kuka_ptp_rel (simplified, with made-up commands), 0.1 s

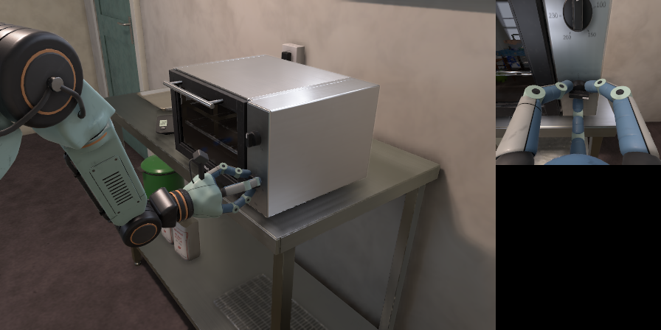R joints -31 42 107 -148 72 -75, 631 252 995, 100 1 -1, 0 -86 -51, 23, tips 0 -18 146, 16 11 146, -19 10 146. Torso joints 245. Camera 202 -356 1404, 51 74 -44, 82 -57 0

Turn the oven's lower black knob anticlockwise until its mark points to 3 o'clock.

GRIP(9.0)
SET_thumb({thumb_x 1.0, thumb_y -20.9, thumb_z 14.0})
SET_index({index_x 20.9, index_y 17.8, index_z 20.3})
SET_middle({middle_x -28.5, middle_y 11.2, middle_z 22.1})
